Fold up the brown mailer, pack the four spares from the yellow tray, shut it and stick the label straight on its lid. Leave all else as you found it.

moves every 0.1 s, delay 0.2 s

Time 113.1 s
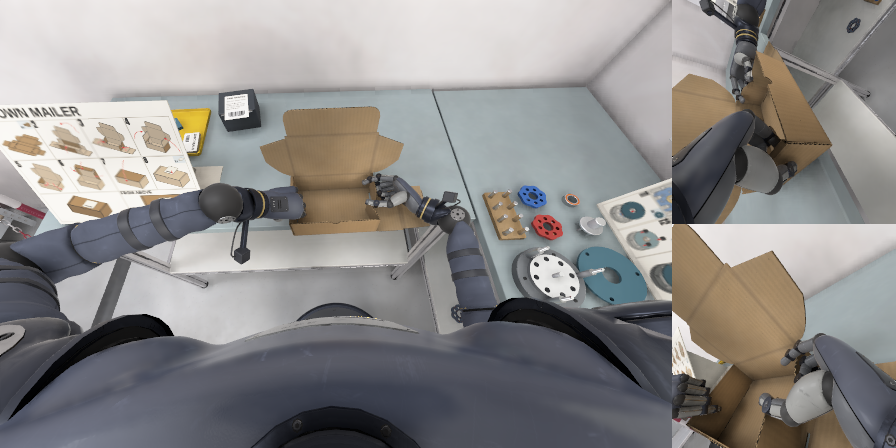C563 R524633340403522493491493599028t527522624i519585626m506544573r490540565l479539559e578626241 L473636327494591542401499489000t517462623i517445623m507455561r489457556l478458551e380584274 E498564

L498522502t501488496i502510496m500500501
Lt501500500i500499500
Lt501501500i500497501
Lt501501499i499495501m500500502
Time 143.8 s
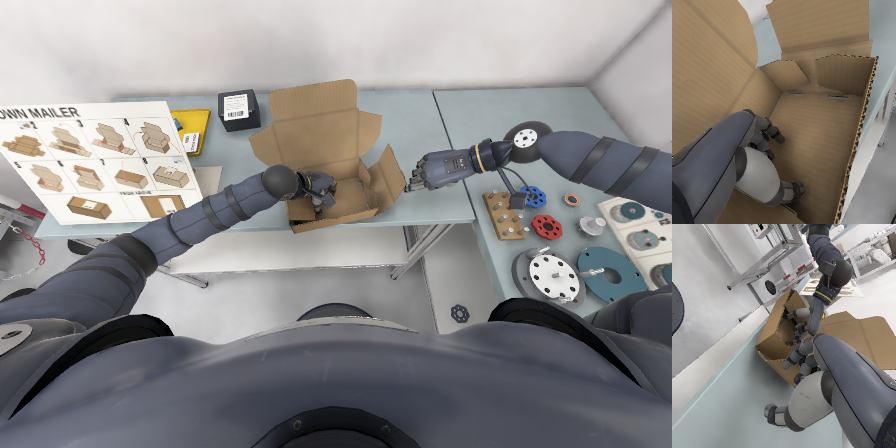C563 R554622337483594530403489480033t515514624i515580626m506544574r490540566l479539559e634555273 L494644340511599493451499413037t515488624i515417625m506457574r490460566l479461559e406603285 E498564

hold
R499501501 Li500504501
Li500505501
Lt503499500
Li501505500
Lt503498500
Li501505500
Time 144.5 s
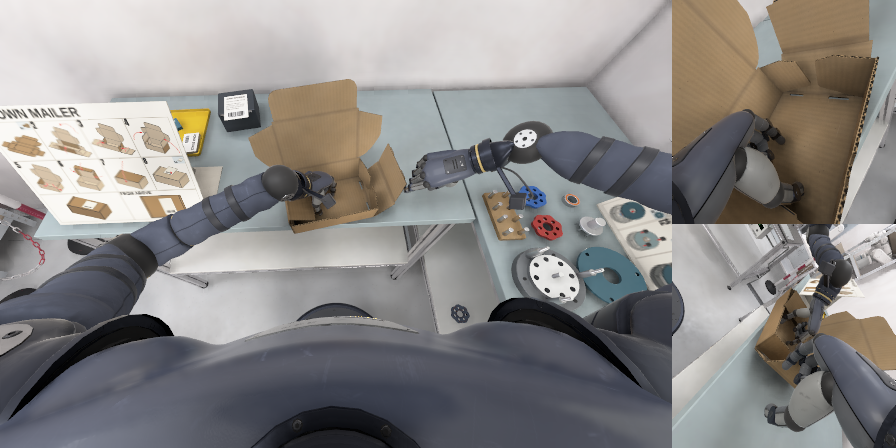C563 R554622336483594530403489480033t515514624i515580626m506544574r490540566l479539559e634555273 L494644340511599494451500413037t515489624i515418626m506457574r490460566l479461559e406603285 E498564

Re500508497
Re500514495 Lt503497501i501506500
Re500513495
Re500512495 Lt503496501
Re499513496
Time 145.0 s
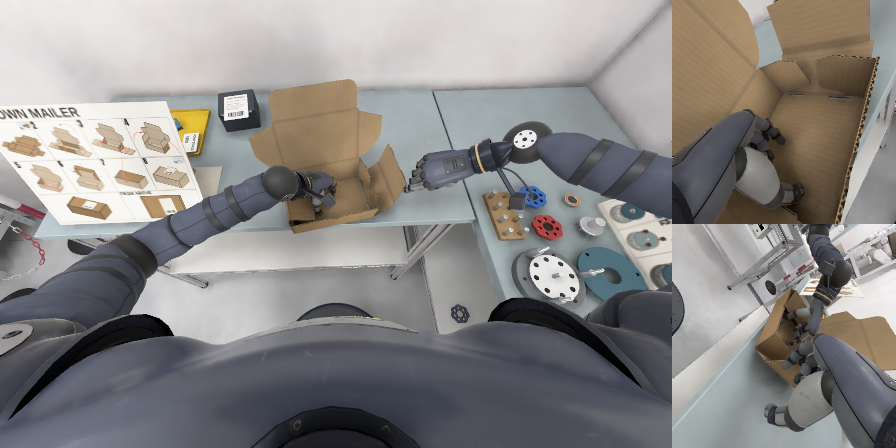C563 R554622336483594529403489480033t515514624i515580626m506544574r490540566l479539559e634559272 L494644340511599494451500413036t515488624i515419626m506457574r490460566l479461559e406603285 E498564

Re499512496 Lt503497500
Re498514496
Re498515495
Re497517495
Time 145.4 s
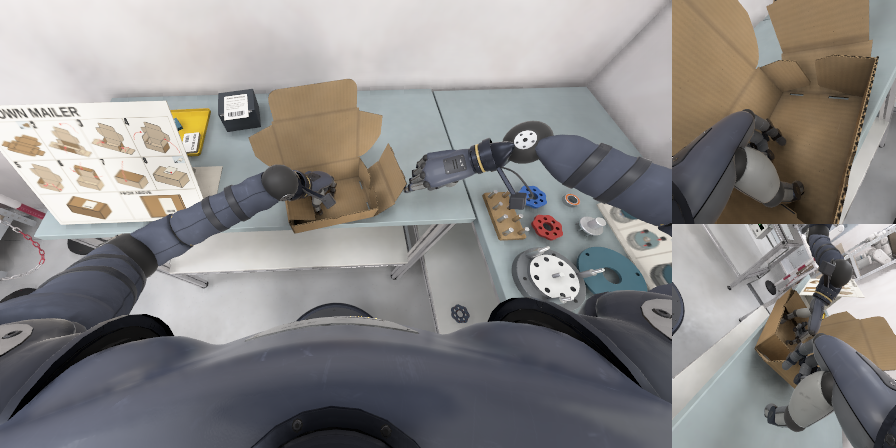C563 R554621337483594530403489480033t515514624i515580626m506544574r490540566l479539559e634565270 L494644340511599494451500413035t515488624i515420626m506457574r490460566l479461559e406603285 E498564

Re497517495 Lt503496500i500504499
Re496517495 Lt502496500
R499501501e495519495
Re495516496 Li499501500
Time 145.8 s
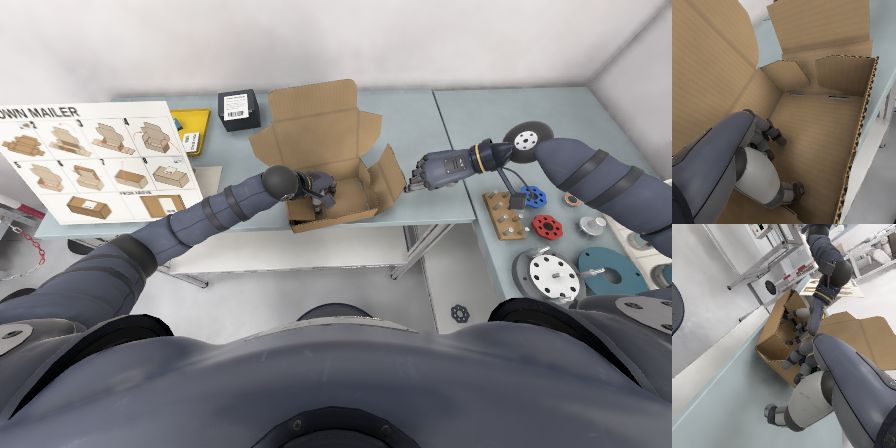C563 R554621336483594530403489480033t515514624i515580626m506544574r490540566l479539559e632572268 L494644340511599494451500413034t515488624i515421625m506457574r490460566l479461559e406603285 E498564

hold
Li500500501
Li500499501
Lt503496501
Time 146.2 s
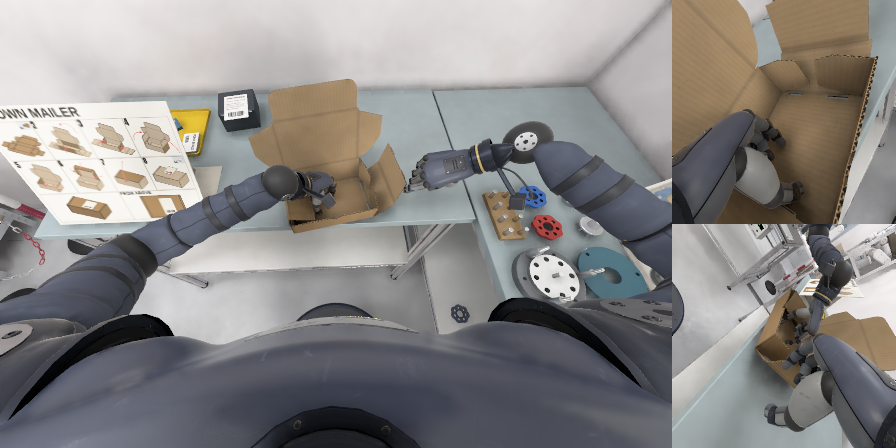C563 R554622336483594530403489480033t515514624i515580626m506544574r490540566l479539559e631576267 L494644340511599493451500413033t515487624i515422625m506457574r490460566l479461559e406603285 E498564

Li500498500
R503502504 Li500497500
R509503509500500501500
R511504516500500502500 Lt503497500i500497500
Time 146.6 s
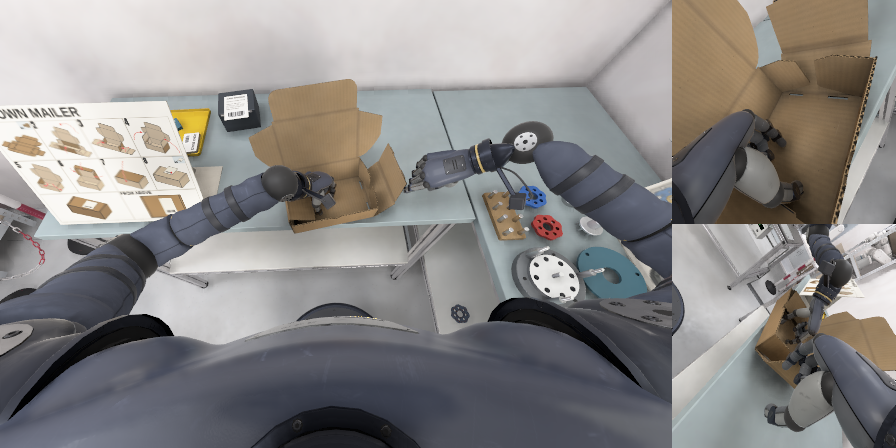C563 R555622337483594530403489480033t515514624i515580626m506544574r490540566l479539559e631576267 L494644340511599493451500413032t515486625i515421625m506457574r490460566l479461559e406603285 E498564

R508505523500500502500
R503504525 Lt503498500
R498503522 Li500496500
R494502515500500500500 Li500496501
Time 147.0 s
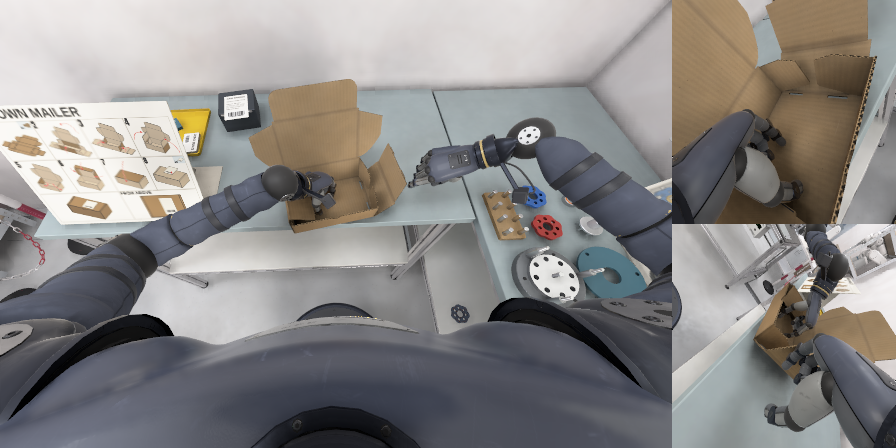C563 R558623345481593530403486480033t515514624i515580626m506544574r490540566l479539559e628580271 L494644340511599493451499413032t515487624i515421625m506457574r490460566l479461559e405603285 E498564

R491501506 Li500495501
R487501500
R481500497
R478499497 Lt503498500i500494500
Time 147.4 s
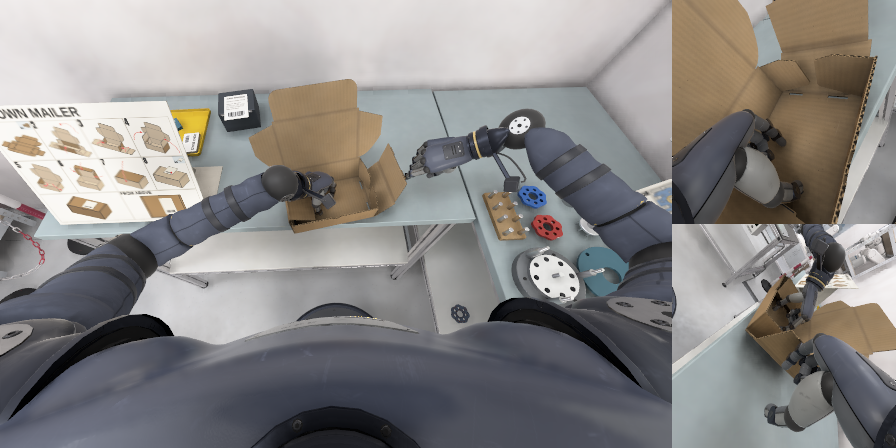C563 R555623348481593530403486480033t515514624i515580626m506544574r490540566l479539559e625582274 L494644340511599494451500413032t515487624i515421625m506457574r490460566l479461559e405603285 E498564

R476499497
R476501496 Li499493500
R476502496 Lt502499501
R476503496 Li499493500
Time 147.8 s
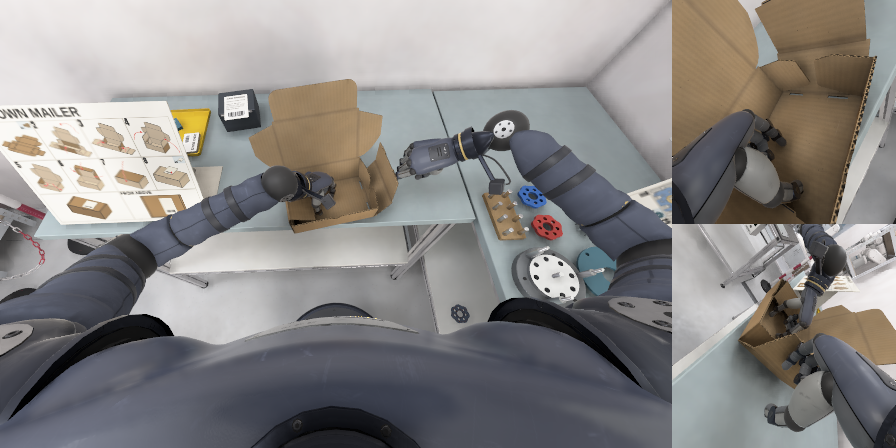C563 R544623345481593530403486480033t515514624i515580626m506544574r490540566l479539559e623585277 L494644340511599494451500413032t515486624i515421625m506457574r490460566l479461559e405603285 E498564

R476505497 Lt503499501i500492500
R476507497 Li500495500
R477508497
R478511496 Lt503500500i500499500
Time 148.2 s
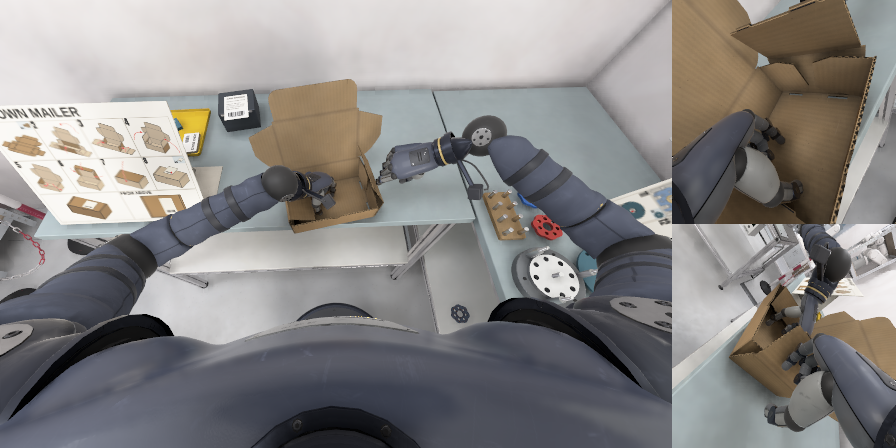C563 R533624343481593530403486480033t515514624i515579625m506544574r490540566l479539559e619589280 L494644340511599493451499413035t515487624i515416625m506457574r490460566l479461559e406603285 E498564

R480515496i500504500
R482518497t500502500i500505500 Li500500501
R485522497i500510502
R488524497t500502500i500517504 Li500501500
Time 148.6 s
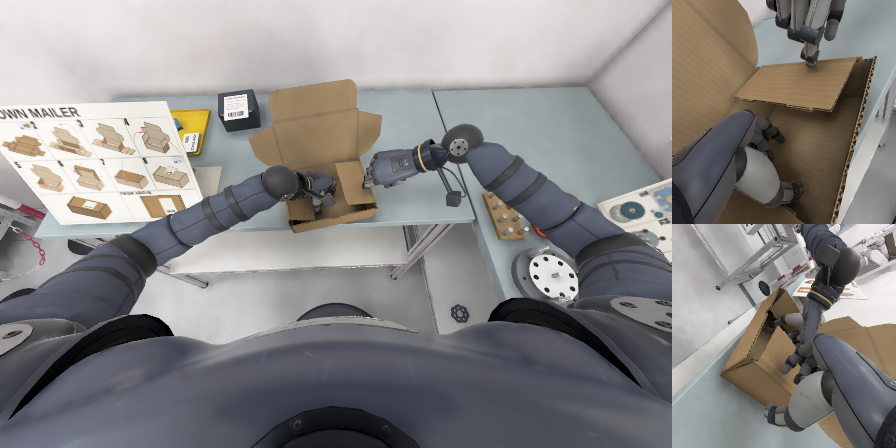C563 R526626342480593532403485480027t515514624i515567623m506543574r490540566l479539559e615592282 L494644340511599494451500413036t515487624i515416625m506457574r490460566l479461559e405603285 E498564

R492525497i499524506 Li501502500
R494525496i499530506 Lt504500501
R500502504499500500500t499503500i498533507 L499502504500500500500i501503500
Rt500503500i499537507 Li501504500
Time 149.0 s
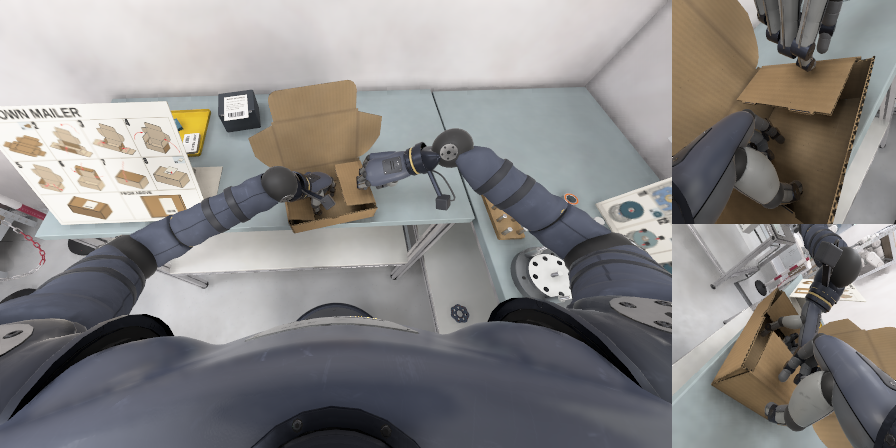C563 R522627342479592533403484481020t515516624i517557619m507543574r490540566l479539559e613594283 L494644341511599494451500413036t514487624i514416626m506457574r490460566l479461559e405603285 E498564

Ri501522501
Ri501507499
Ri501499500 Lt499497500
Ri501493500 L500503499
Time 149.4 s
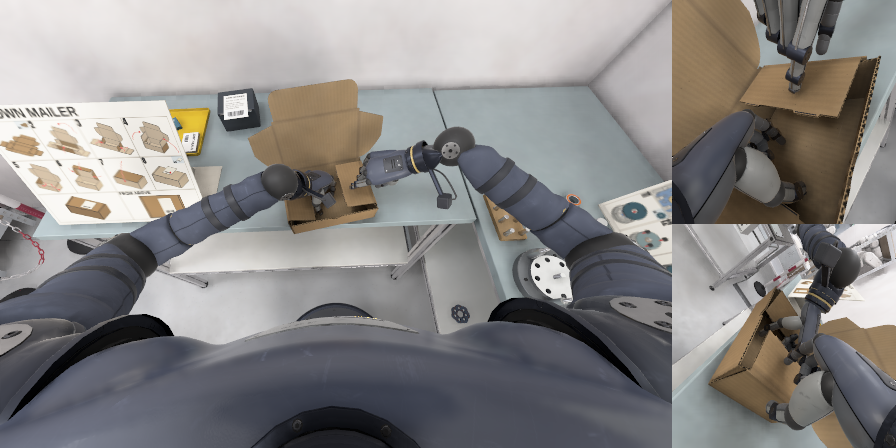C564 R523626342478592532403483481035t515518624i515593626m506544574r490540566l479539559e614593281 L494644340511599494451500413036t518489625i515419626m506457574r490460566l479461559e406603284 E498564

Ri501489501 Lt499498500
Ri501486500 Lt498498500i500499500
Ri501485500
Ri501484500 Lt497498500
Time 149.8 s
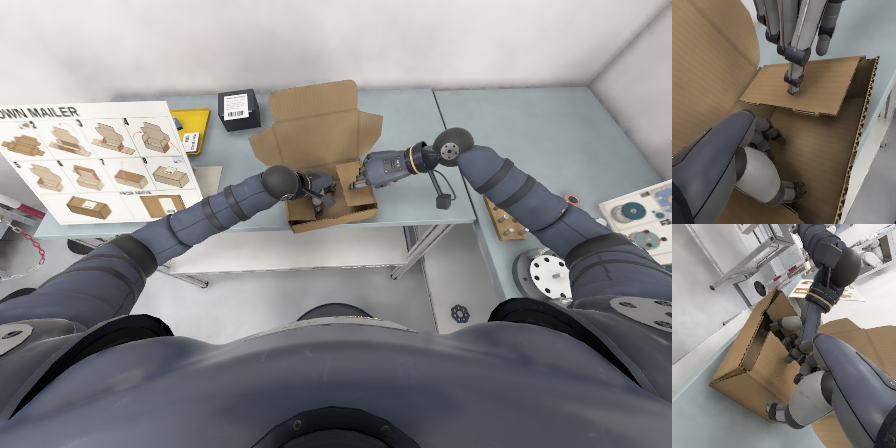C564 R523626342478592532403483481033t515519624i515589626m506544574r490540566l479539559e614593281 L494644340511599494451500413034t518488625i515420626m506457574r490460566l479461559e406603284 E498564

R502503501i501485499
Ri502486499 Lt497498500
Ri502488499
Ri502490499 Lt497498499
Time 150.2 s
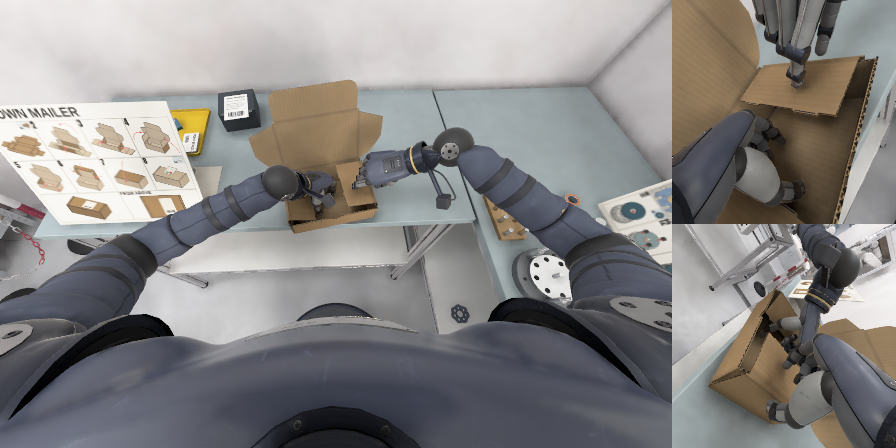C564 R522626342478592532403483481026t515519624i514577625m506544574r490540566l479539559e614593281 L494644340511599494451500413035t517488625i515419626m506457574r490460566l479461559e406603284 E498564

Lt496498499
hold
hold
Ri501495500 Lt496497500
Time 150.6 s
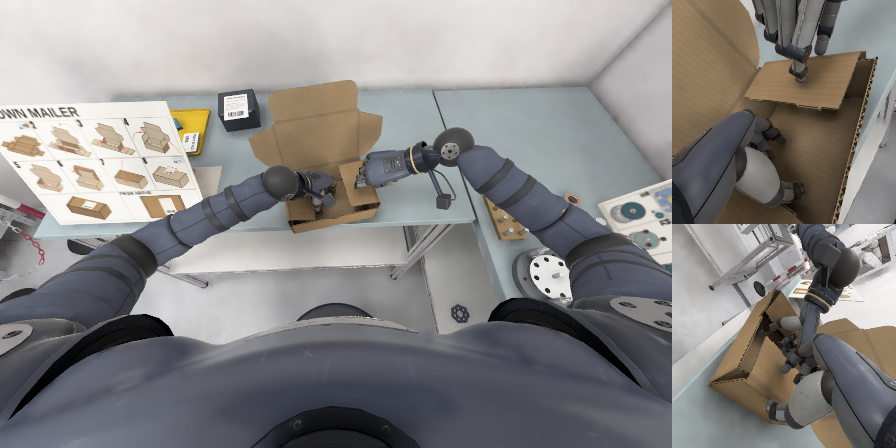C564 R522626342478592532403483481024t515519624i515572625m506544574r490540566l479539559e614593281 L495644340511599494451500413035t516488624i515419626m506457574r490460566l479461559e406603284 E498564

Ri501496500
L498504501
R501503501t500499500i501498500 L498506501
R502501501t500491500i501507500 L498509501
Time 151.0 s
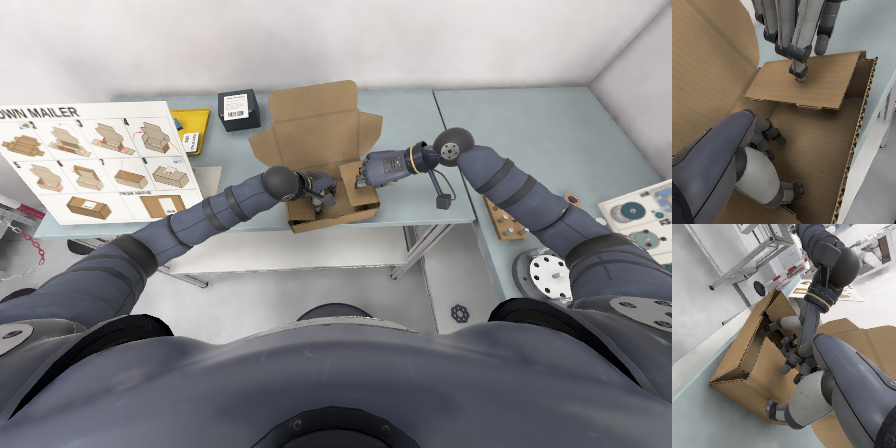C563 R522626342478592532403483481024t515519624i515572625m506543574r490540566l479539559e614593281 L495644340511599494451500413034t515487624i515419626m506457574r490460566l479461559e406603284 E498564

R503497501t500483500i501519500 L498512501
R505489503t500476500i502531499 L498514501
R507482504t500477499i502535495
R508478504i502527492
R508475503i501514494
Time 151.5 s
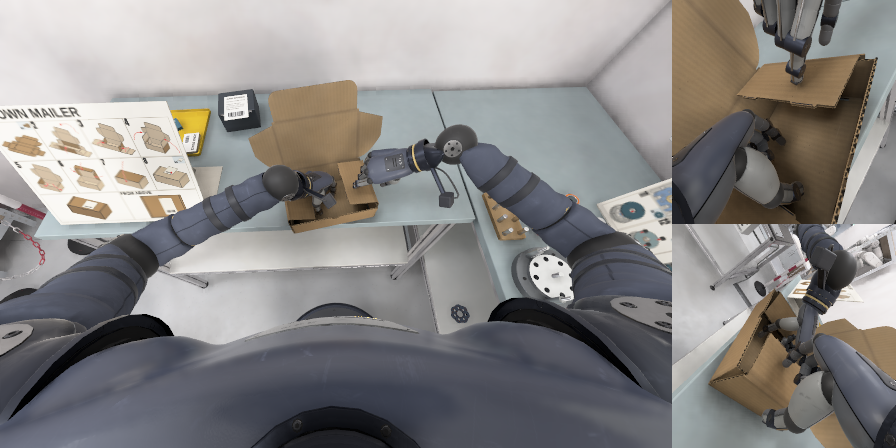C563 R525621342478592532403484481064t515495625i517603625m506544574r490540566l479539559e615591283 L495644341511599494451500413035t515488624i515420625m506457574r490460566l479461559e406603285 E498564

R508474503499502500500t500498499i499501499 Lt496495500
R507476503497505501500i498495502
R504483504493512503500i498494503
R499492505489519504500 Li500499500
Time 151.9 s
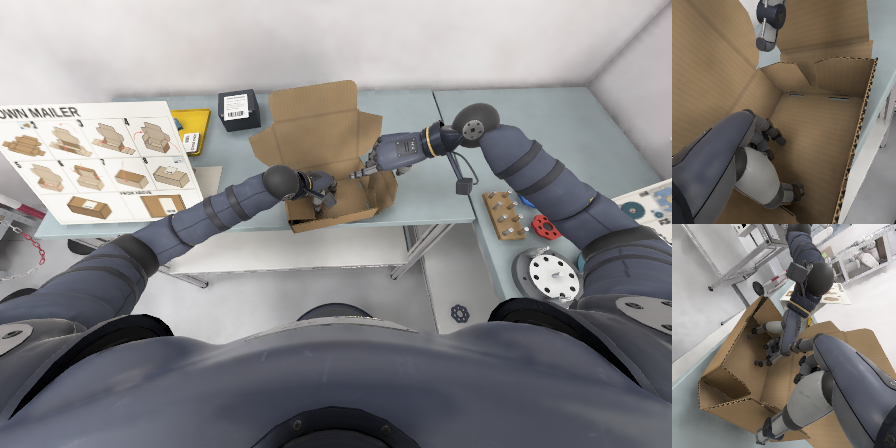C563 R528611343479592532403484483074t515488623i517611622m506544574r490540566l479539559e618586283 L495644341511599494451500413035t515489624i515420625m506457574r490460566l479461559e406603285 E498564

R496498506487523505500 Lt497494500
R495500507486525505500
R495500506486525505500
R495500506486525506500
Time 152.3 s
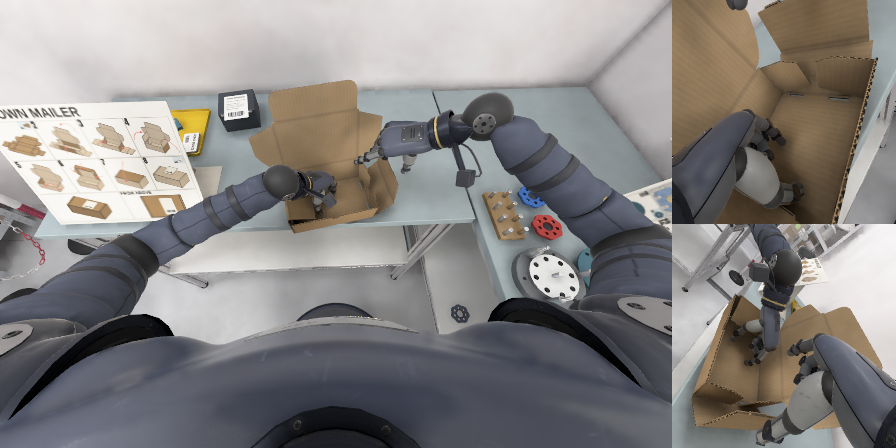C563 R527607344481596521405477521072t515488623i515606623m506544574r490540566l479539559e618586283 L495644341511599494451500413035t515488624i515420625m506457574r490460566l479461559e406603285 E498564

R495500506486525506500 Lt497493500
R495500506486526505500
R495500506486526505500
R495500506486525505500
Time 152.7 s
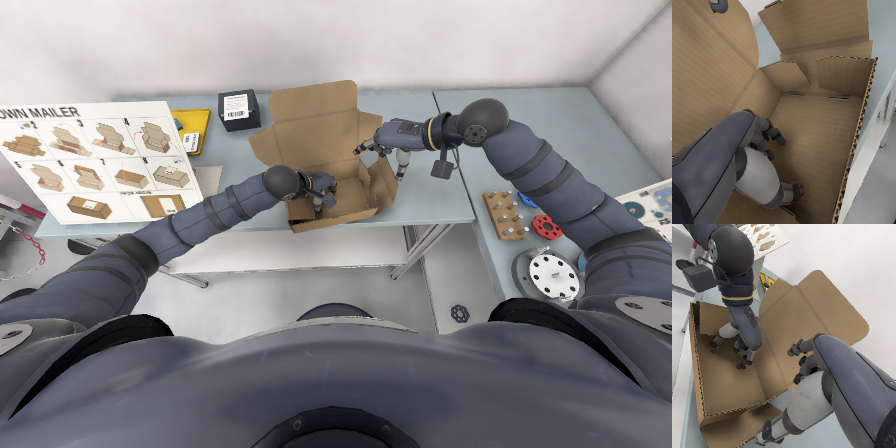C563 R525607345478597508423478560072t515488623i515606623m506544574r490540566l479539559e616589283 L495644341511599494451500413035t515488624i515419625m506457574r490460566l479461559e406603285 E498564

R496501506486525505500 Lt497493500
R496501506486526505500
R495500506487524505500 Lt497492500i499499500
R495500506488522505500
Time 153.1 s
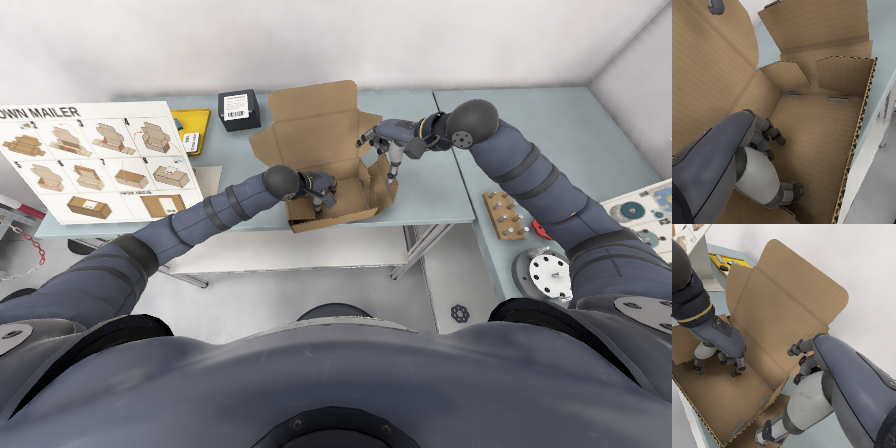C563 R523606346471596497454489588072t515488623i515606623m506544574r490540566l479539559e611593286 L495644341511599494451500413035t515488624i515419625m506457574r490460566l479461559e406603285 E498564

R497501505491516503500
R499501504495508501500 L497514501i500499500
hold
hold
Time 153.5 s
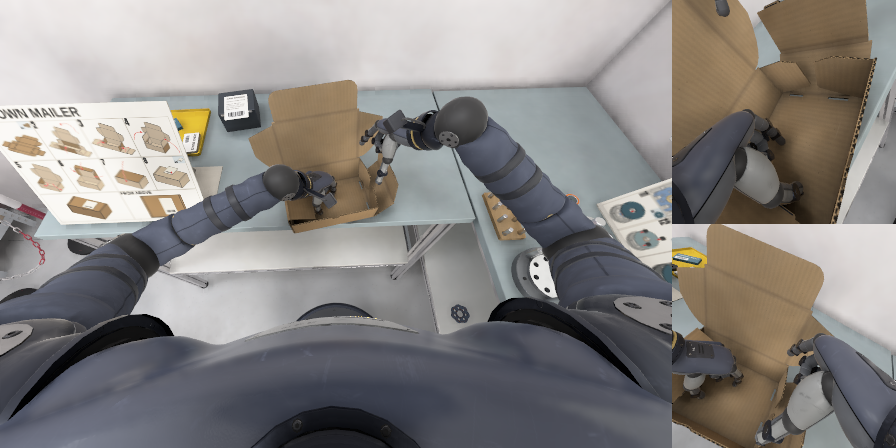C563 R522606347465593492476499597072t515488623i515606623m506544574r490540566l479539559e607596288 L495644340511599494451500413035t515488624i515419625m506457574r490460566l479461559e406603285 E498564

hold
Lt498492500
hold
R499502503
hold
Lt498491500
R500501503 Li500500501
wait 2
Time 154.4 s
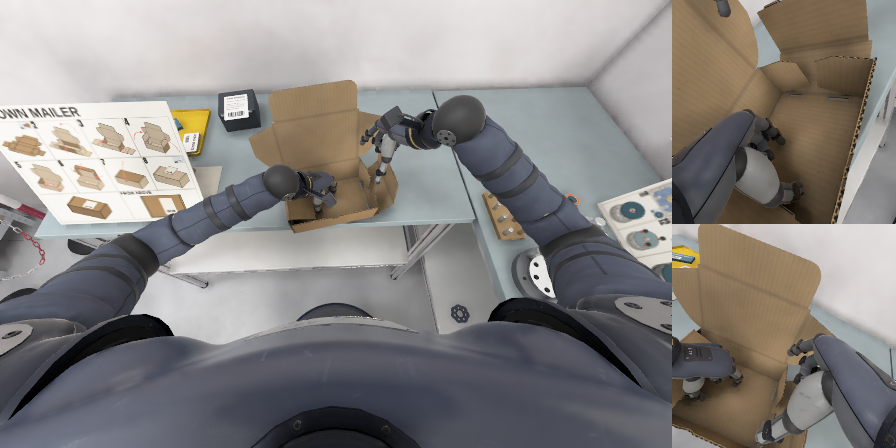C563 R522606347465593492476499597072t515488623i515606623m506544574r490540566l479539559e607596288 L495644340510599494451500413035t515488625i515419625m506457574r490460566l479461559e406603285 E498564

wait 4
Lt498491499
Li500499499
Li501499499
hold
hold
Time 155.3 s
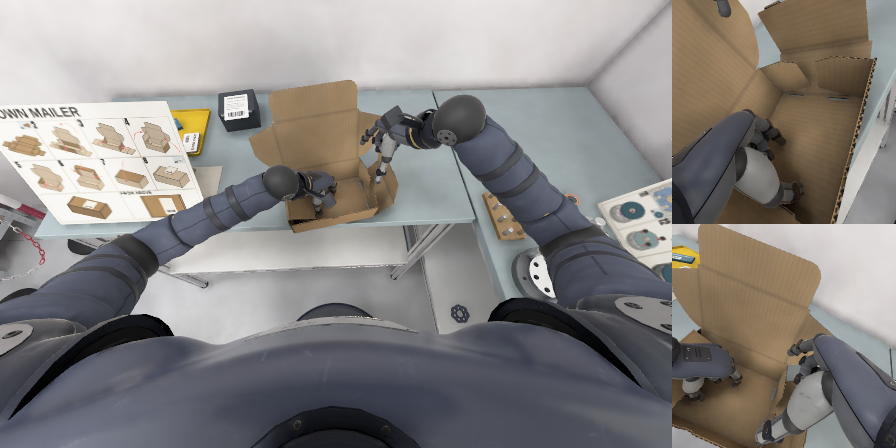C563 R522606347465593492476499597072t515488623i515606623m506544574r490540566l479539559e607596288 L495644341511599494451500413035t515488624i515419625m506457574r490460566l479461559e406603285 E498564

hold
hold
Lt498490500
Li500500501
hold
hold
hold
hold
Lt498490499
Li500501500
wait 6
Lt498489499
hold
hold
hold
Li499501499
hold
hold
hold
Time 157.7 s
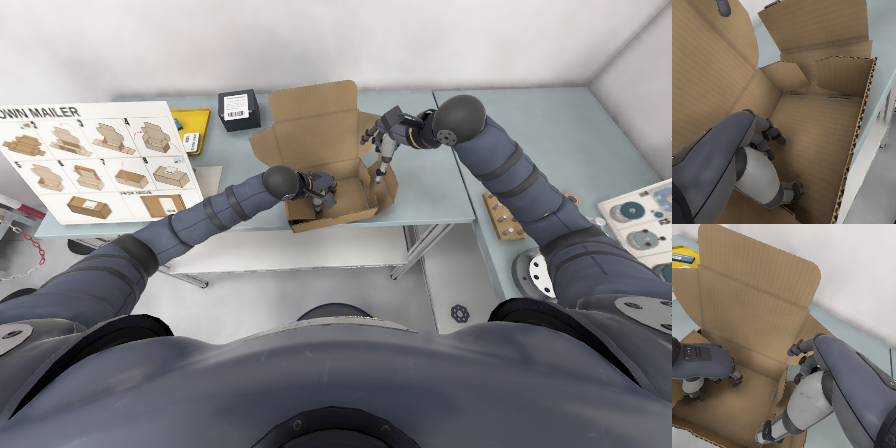C563 R522606347465593492476499597072t515488623i515606623m506544574r490540566l479539559e607596288 L495644340510599494451500413034t515487624i515419625m506457574r490460566l479461559e406603285 E498564

Li500500501
hold
Li501500501
Lt499489500
hold
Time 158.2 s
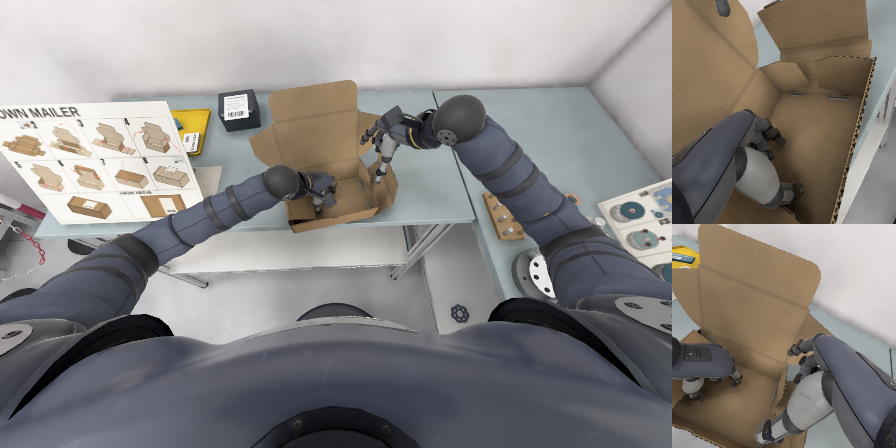C563 R522606347465593492476499597072t515488623i515606623m506544574r490540566l479539559e607596288 L495644341511599494451500413034t515487624i515420625m506457574r490460566l479461559e406603285 E498564

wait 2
Lt498489499
hold
R501502503499501501500
hold
R500502503500500500500
hold
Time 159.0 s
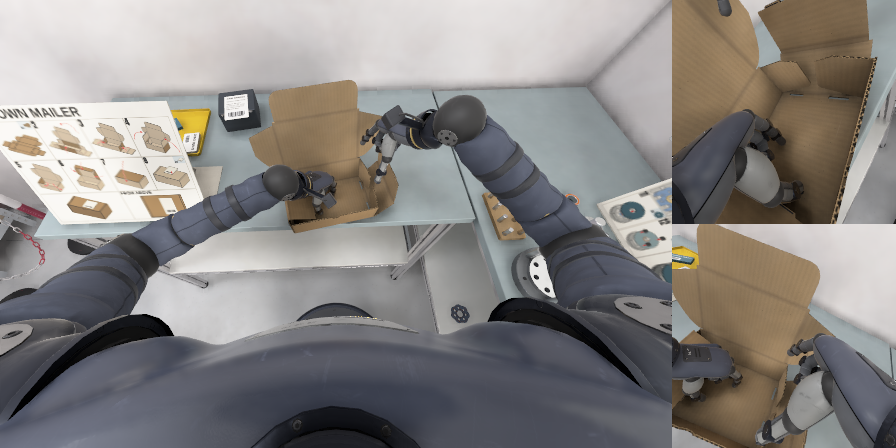C563 R522606347464593492477499597072t515488623i515606623m506544574r490540566l479539559e607596288 L495644341511599494451500413034t515487625i515420626m506457574r490460566l479461559e406603285 E498564

R499501503
hold
hold
hold
hold
Li501499500
hold
hold
Li500499500
hold
Lt497490499
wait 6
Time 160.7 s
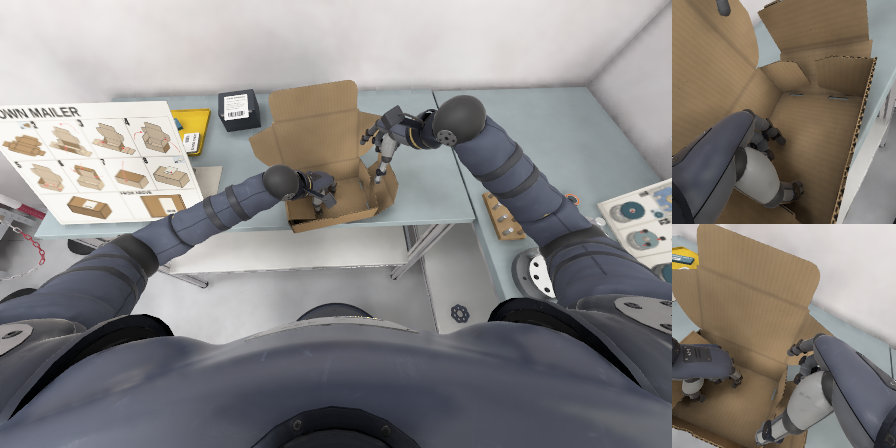C563 R522606347464593492477499597072t515488623i515606623m506544574r490540566l479539559e607596288 L495644341510599494451500413034t515487624i515419625m506457574r490460566l479461559e406603285 E498564

R500503503
R498508503
R495515502499500500500
R491524502499500501500
R489530503499500502500
R492529504498501506500
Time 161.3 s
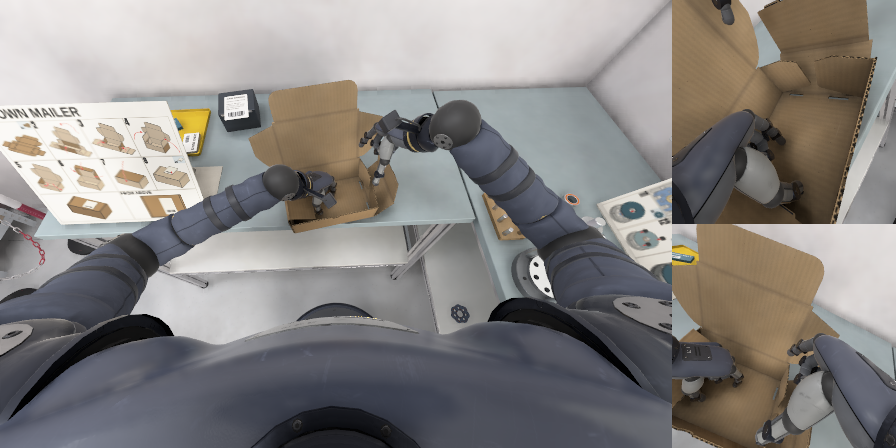C563 R520612347464593492477500597072t515488623i515606623m506544574r490540566l479539559e605599287 L495644341510599494451500413034t515487624i515419625m506457574r490460566l479461559e406603285 E498564

R496523504497501511500
R501516504496500516500
R504512504495500519500
R507510505495500520500
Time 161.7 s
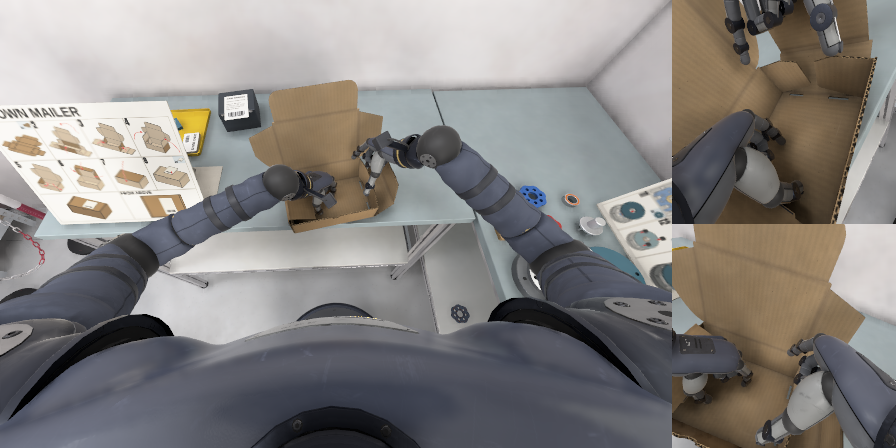C563 R517621347450586488477500597072t515488623i515606623m506544574r490540566l479539559e606603279 L495644340511599494451500413034t515487624i515419625m506457574r490460566l479461559e406603285 E498564

R508509506495500520500
R510508506495501520500
R511508506495501520500
R510509506495500519500
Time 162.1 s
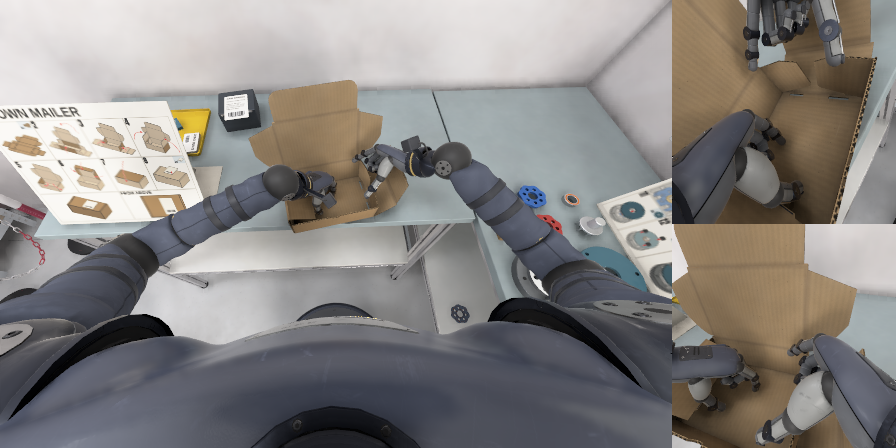C563 R519624348429568483477501597072t515488623i515606623m506544574r490540566l479539559e610604271 L495644341511599494451500413034t515487624i515419625m506457574r490460566l479461559e406603285 E498564

R509510506496500517500
R506513504496501515500
R502516503495500512500t500502501i500497501
R500515502496500509500i500498501 Li500499501
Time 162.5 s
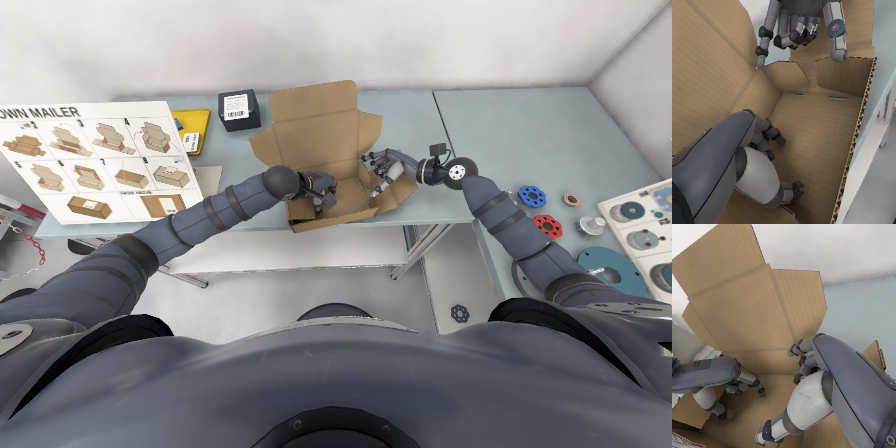C563 R523627350412543480478501597072t515488623i515606623m506544574r490540566l479539559e607608266 L495644340511599494451500413034t515487624i515419625m506457574r490460566l479461559e406603285 E498564

R500512503498500506500t500504502i500496502
R499510502t498505501i499496501
R498509501500500500500t496503501i497494502
R498509501500500500500t496503501i497494502
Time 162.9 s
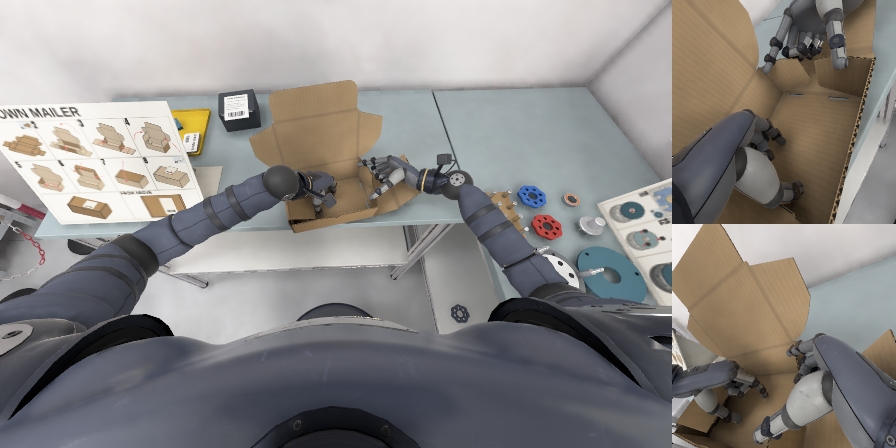C563 R523630350408534478477501597068t519490624i518603625m506544574r490540566l479539559e603612265 L495644341511599494451500413034t515487624i515419626m506457574r490460566l479461559e406603285 E498564

R498510501t496507502i497490502m500500498r500501498l500500499 Li500499500
R498510501500499500500m500500497r500500497l500500497 Lt497491500
R497510501t495505501i497495501m500500497r500500497
R497510502500500499500m500500497r500500497
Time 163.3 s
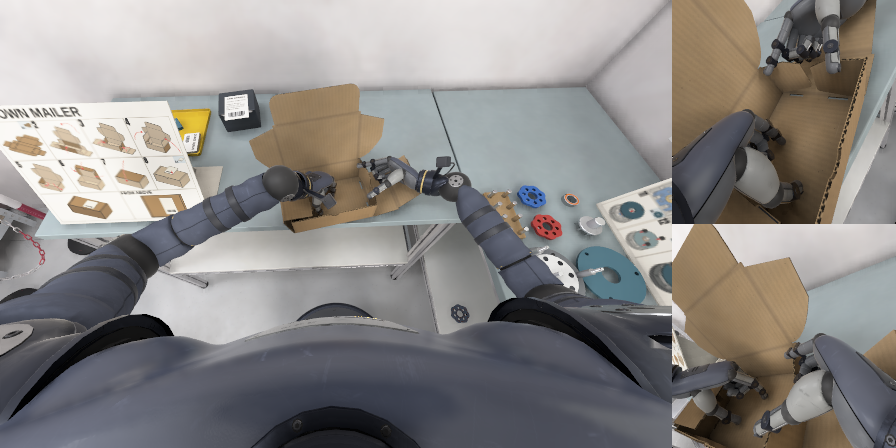C563 R523631351408533479478499597057t520496626i518593627m506544573r490540565l479540559e602613264 L495644341511599494451501413034t515486624i515419626m506457574r490460566l479461559e406603285 E498564

R497510502501500499500m500500497r500500497l501501498
R497511501 Li501500499
R497511502500500500500m500500497r500500497l500501498
R498512502 Lt498493499
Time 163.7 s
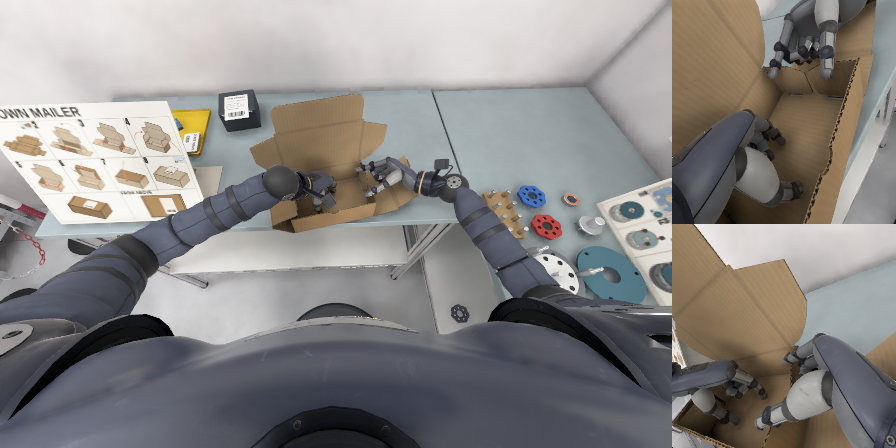C563 R522631351408533480478497597051t521500627i518589628m506544569r490540561l479540555e601614264 L495644341511599494451500413033t515486625i515418626m506457574r490460566l479461559e406603286 E498564

R498513502500499500500m500500497r500501497l500500498
R497513502501499500500 Li499500500
R497514502
R497514501500500499500m500501499r500501499l500501499 Li499500501
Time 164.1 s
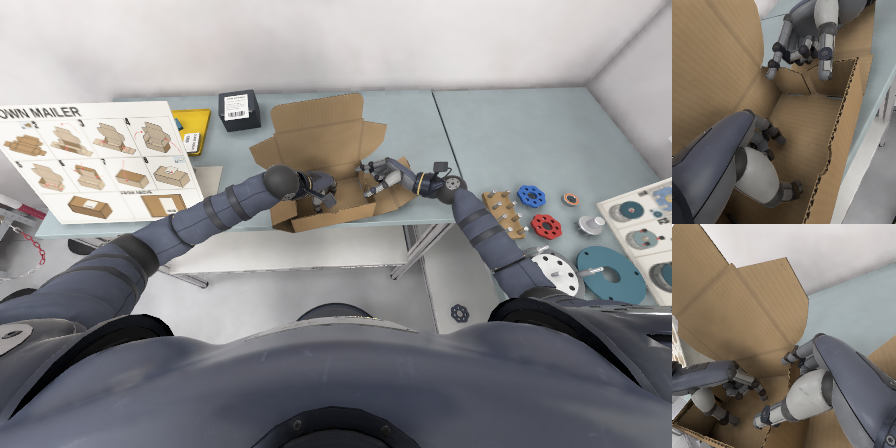C563 R521632351407533481478494597051t524500626i518589628m507544566r490541559l478541553e599615263 L495644341510599494451499413033t514486624i516419625m506457574r490460566l479461559e406603286 E498564

R496514501 Lt499494501
hold
hold
Lt500495500
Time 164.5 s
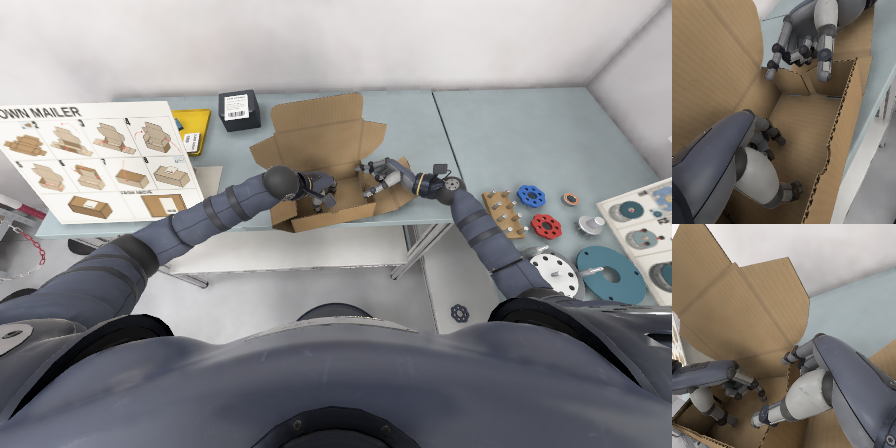C563 R521632351407533482478492597052t526500626i518589628m506545565r490542558l478542552e599615263 L495644341511599494451500413033t514486624i515419626m506457574r490460566l479461559e406603286 E498564

hold
L497514503
L498509503t500495500
L498502503t500499500i500496499
L499489503t500504500i500493499
L500473502t500506500i500493500
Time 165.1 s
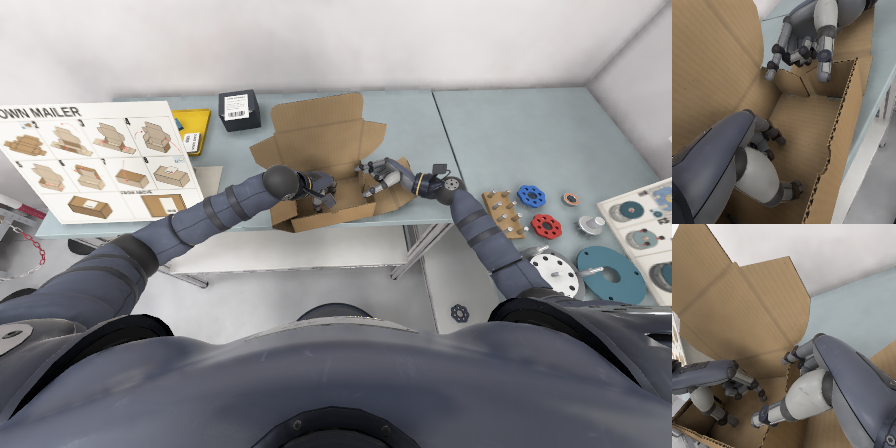C563 R521632351407533482478492597052t526500626i518589628m506545565r490542557l478542552e599615263 L495644341510599494451500413033t514486625i515419626m506457574r490460566l479461559e406603286 E498564

L501461500500500499500t500507500i500497500
L499456500t501505500
R498514500 L492457497e491481511
L483460493
